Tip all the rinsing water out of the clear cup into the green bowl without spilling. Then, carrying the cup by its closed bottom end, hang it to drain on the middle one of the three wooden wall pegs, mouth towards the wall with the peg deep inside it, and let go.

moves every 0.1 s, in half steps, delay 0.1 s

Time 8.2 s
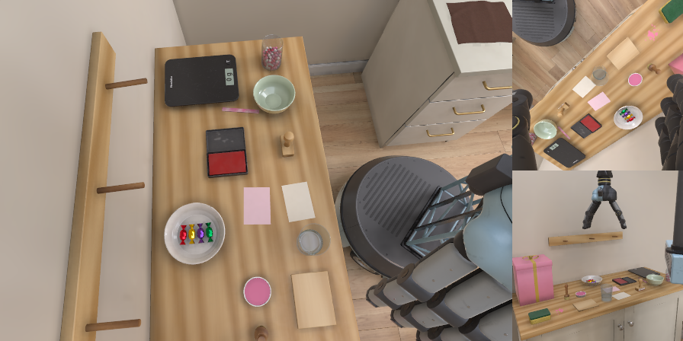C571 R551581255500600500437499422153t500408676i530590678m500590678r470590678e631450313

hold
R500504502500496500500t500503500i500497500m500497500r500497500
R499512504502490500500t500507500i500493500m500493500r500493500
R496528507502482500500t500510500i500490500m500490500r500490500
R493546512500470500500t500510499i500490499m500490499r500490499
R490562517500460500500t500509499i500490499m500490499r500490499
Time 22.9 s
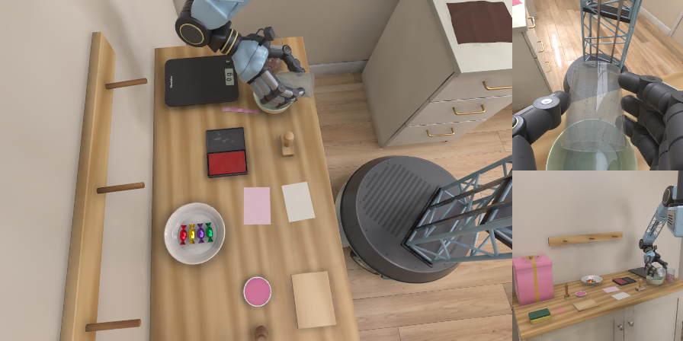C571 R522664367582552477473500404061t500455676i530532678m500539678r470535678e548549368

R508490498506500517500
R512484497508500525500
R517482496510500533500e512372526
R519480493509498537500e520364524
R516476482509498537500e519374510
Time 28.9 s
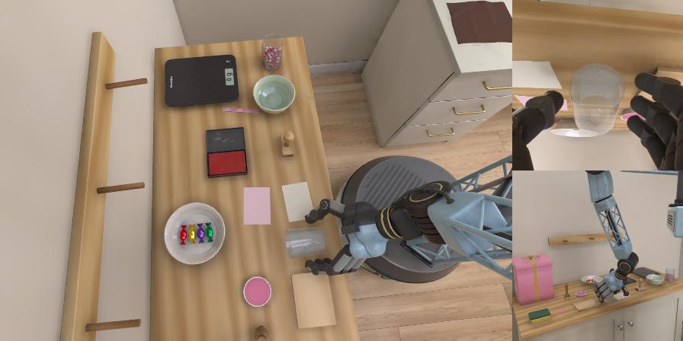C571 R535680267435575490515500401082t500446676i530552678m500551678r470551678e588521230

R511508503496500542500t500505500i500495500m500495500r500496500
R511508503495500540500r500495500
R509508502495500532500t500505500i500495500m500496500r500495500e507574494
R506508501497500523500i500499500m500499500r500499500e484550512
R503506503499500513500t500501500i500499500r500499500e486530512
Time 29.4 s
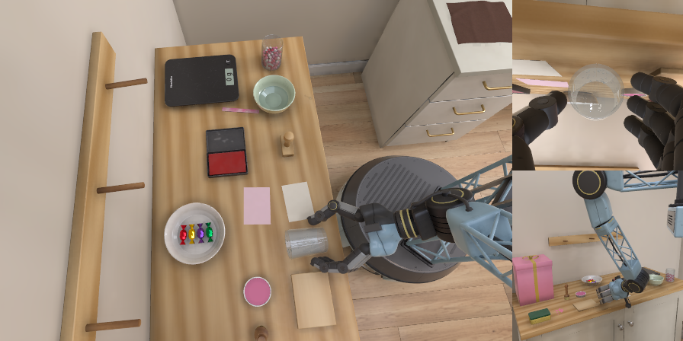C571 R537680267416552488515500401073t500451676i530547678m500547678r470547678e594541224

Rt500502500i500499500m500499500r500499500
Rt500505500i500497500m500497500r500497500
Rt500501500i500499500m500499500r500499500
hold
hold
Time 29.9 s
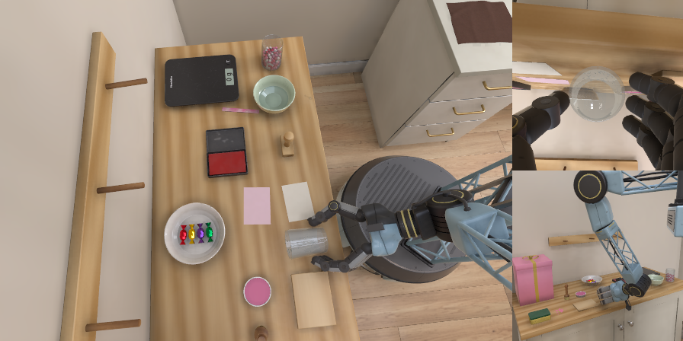C571 R537681267415550487515500401069t500453676i530545678m500545678r470545678e594543224

R500500500t500503500i500497500m500497500r500497500
R500502500498500500500t500505500i500495500m500495500r500495500
Rt500505500m500495500r500495500
R500502500t500505500i500495500m500495500r500495500
Rt500505500i500495500m500495500r500495500
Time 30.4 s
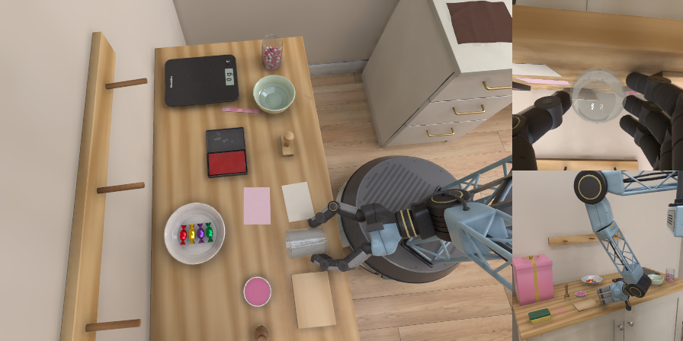C571 R537681267414550487515500401061t500457676i530540678m500541678r470540678e594543225

Rt500500499i500495500m500499500r500495500
Rt500499500i500495500m500501500r500495500
Ri500495500r500495500
Ri500499500r500494500
R500500502i500501500r500494500
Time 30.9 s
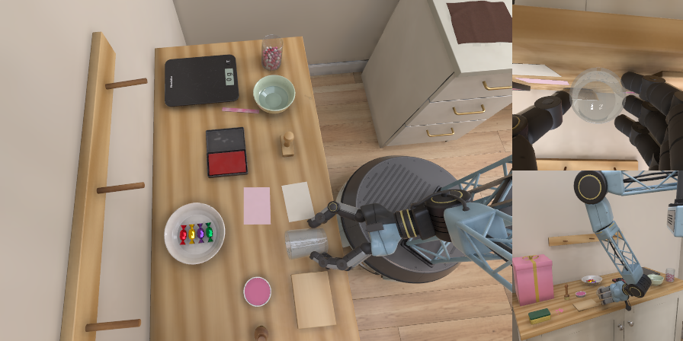C571 R537681267414550487515500401062t500456676i530535678m500541678r470532678e594543225

Rm500499500r500494500
Rr500494500
Rr500494500
Rr500498500
Rt500505499i500498499m500498499r500499499
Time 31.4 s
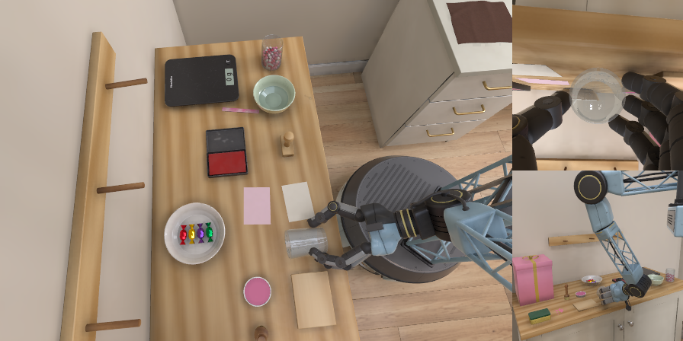C571 R537681267414550487515500401061t500456676i530536678m500541678r470526679e594543225

Rt500509498i500496499m500496499r500497498
Rt500511498i500495499m500495499r500495498
hold
Ri500495500m500495500r500494499
Ri500495499
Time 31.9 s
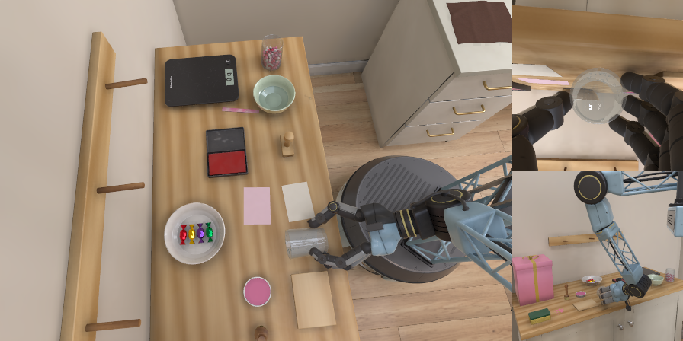C571 R537681267414550487515500401058t500459676i530535678m500539678r470526678e594544225

R500498500r500493498
R496490499m500495499
R490478500501500498500
R478456501502500493500
R464436505502500491500
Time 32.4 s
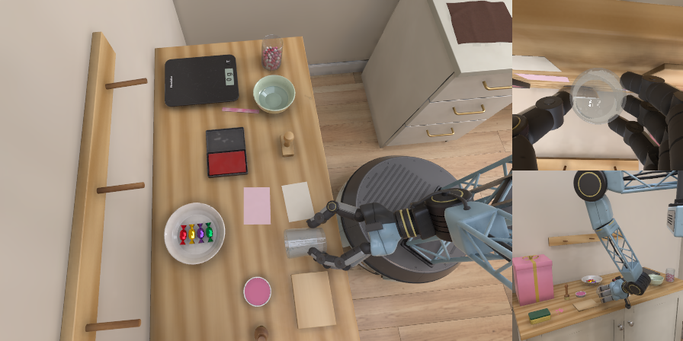C571 R535677267415552487515500401058t500458676i530534678m500539678r470525678e593538225

R443412512502502491500
R427398522502502489500
R414388529502502489500
R410386534502502489500
R408386535500502492500
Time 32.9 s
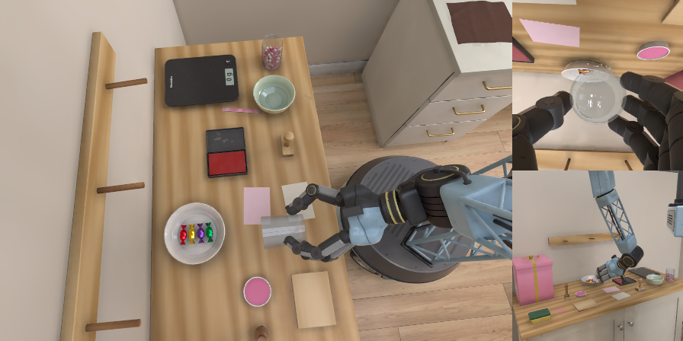C571 R516652273420559489514501401058t500458676i530534678m500539678r470525678e585505236

R408386535500502492500
R406386537500502492500
R404384538502502489500
R407388533502502491500
R410398526500502492500
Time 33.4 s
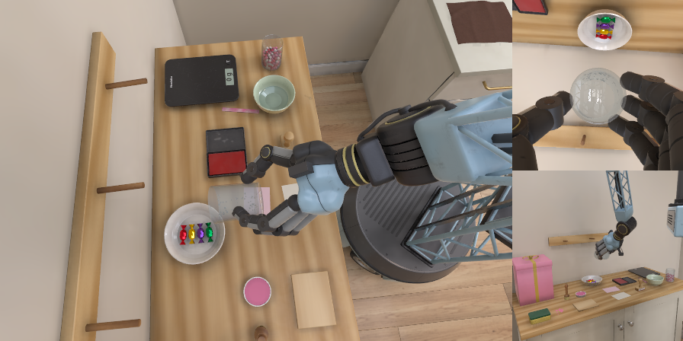C571 R492623282425565491512501401058t500458676i530534678m500539678r470525678e583473258

R423418515
R436438509
R457462502
R473478498500500500500
R487492497m500495499r500495499
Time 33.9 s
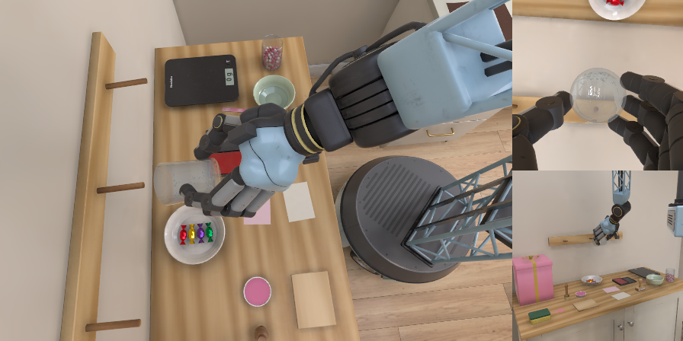C571 R478609284426567491512500401058t500458676i530534678m500539678r470525678e583463269

hold
hold
R496500501
R487502499500498502500
R472504496499498504500
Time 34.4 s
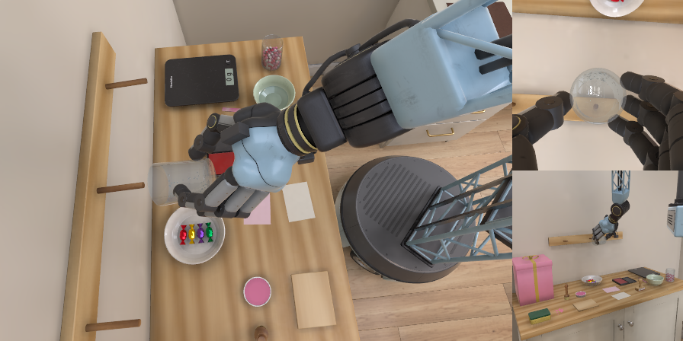C571 R476609284426567491512500401058t500458676i530534678m500539678r470525678e582463270

R460508495499498504500
R450512496
R441512494
R443512493500500502500
R447512494
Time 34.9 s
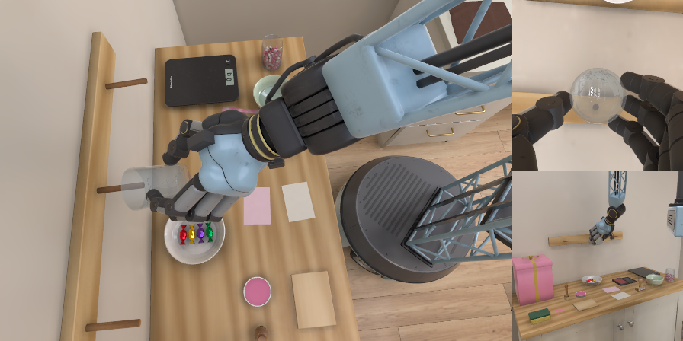C571 R463611282425565490513500401058t500458676i530534678m500539678r470525678e576470271

R460512495
R468512497
R482510500
R490508500
R496504499
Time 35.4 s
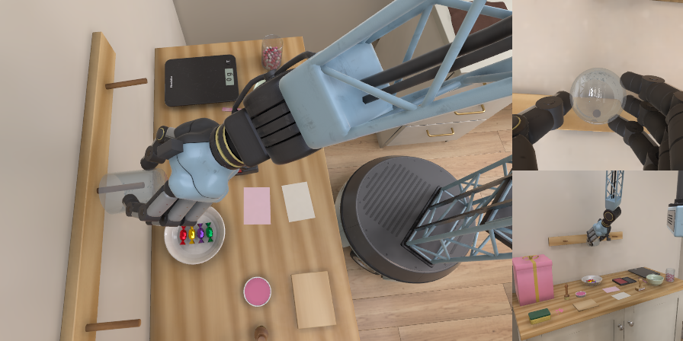C571 R455615281425565490513501401058t500458676i530534678m500539678r470525678e572475272

hold
hold
hold
hold
Rt500507499i500496499m500496499r500496499
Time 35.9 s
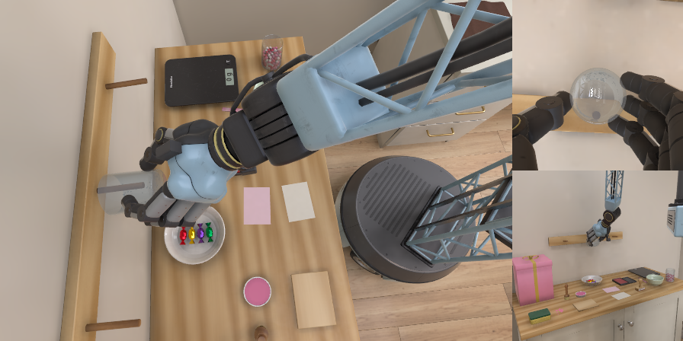C571 R455615281424565490513500401058t500458676i530534678m500539678r470525678e572475272

R500500502498500500500t500502500i500499500m500499500r500499500
Rt500499500i500501500m500501500r500501500
R500498502
Rt500499500i500501500m500501500r500501500
Rt500499500i500501500m500501500r500502500
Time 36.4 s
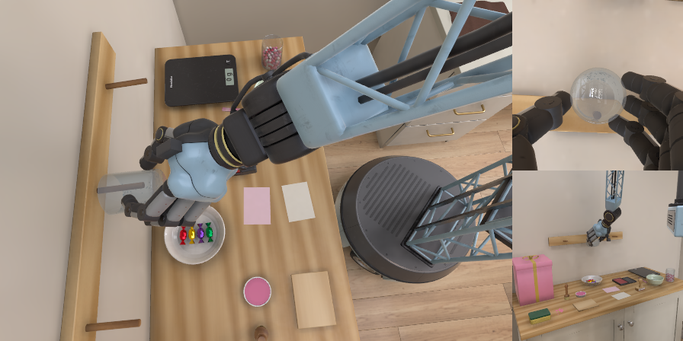C571 R455615281424565490513500401061t500457676i530536678m500541678r470526678e571475273

R500498500t500497500i500503500m500503500r500504500
Rt500493500i500508500m500506500r500509500
R506496501t500490500i500511500m500509500r500515500
R516496500t500489500i500512500m500511500r500519500
R532496503t500488500i500512500m500511500r500520500
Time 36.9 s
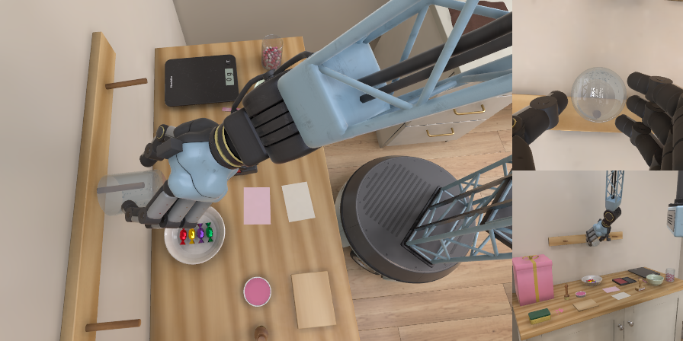C571 R456614281424565490513500401079t500448676i530547678m500550678r470541678e572474272

R548496505t500488500i500512500m500512500r500517500
R570492510t500488500i500512500m500511500r500514500
R587490512t500488500i500512500m500511500r500512500
R595488510t500492500
R591492509t500496500m500503500
